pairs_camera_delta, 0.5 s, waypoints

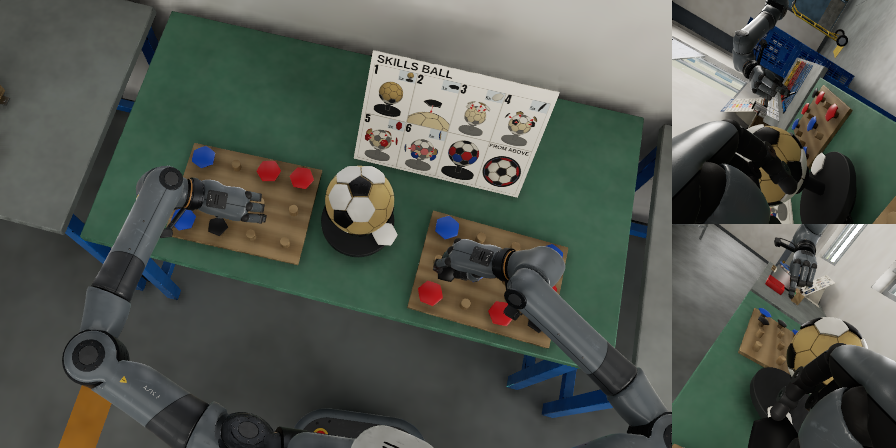R 241 98 1416, -22 25 94, -88 -48 -8, 13, tips 15 27 123, 25 67 125, 6 45 64, -14 43 56. L -179 -28 1441, 41 3 91, -89 -18 41, 17, tips 17 -23 124, 26 -69 125, 6 -44 75, -13 -40 66. Base. Camera 2334, 0 -33 -95

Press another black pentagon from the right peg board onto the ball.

R: position x=-38 y=-37 z=-29 rotation rx=+10.7 ry=-3.0 rz=-11.3 grip=-13 thumb thumb_x=+2 thumb_y=+7 thumb_z=-1 index index_x=-1 index_y=-7 index_z=-2 middle middle_x=+0 middle_y=+0 middle_z=+0 ring ring_x=+0 ring_y=-1 ring_z=+1 | L: position x=-53 y=-6 z=+30 rotation rx=-14.1 ry=-6.7 rz=-16.1 grip=+1 thumb thumb_x=+0 thumb_y=+0 thumb_z=+0 index index_x=+0 index_y=+0 index_z=+0 middle middle_x=+0 middle_y=+0 middle_z=+1 ring ring_x=+0 ring_y=+1 ring_z=+0
